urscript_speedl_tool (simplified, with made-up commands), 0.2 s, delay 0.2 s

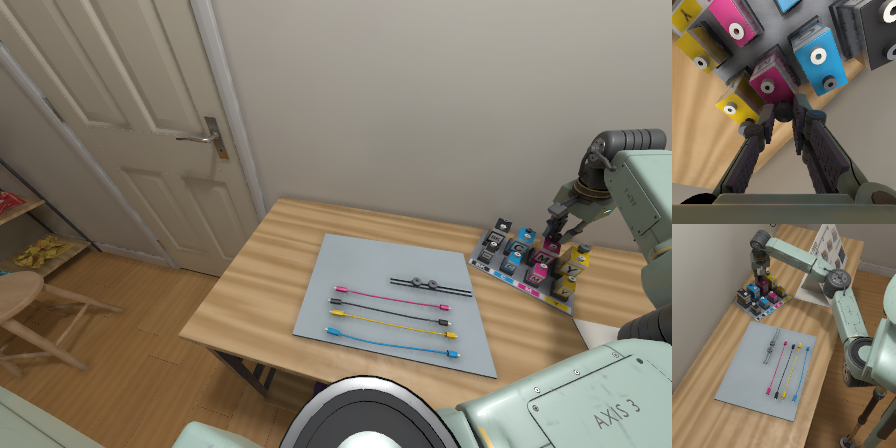R 582 415 410, 24 97 8, -28 0 96, 20. Base. Head 19 43. Camera 523, 0 68 73, 100 0 0

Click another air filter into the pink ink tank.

speedl(in_tool([0.005, -0.001, 0.036, 0.00, 0.00, 0.00]), a=5)
rq_move(233)
set_base([0.000, 0.000, 0.00])
set_head([0.00, 0.00])
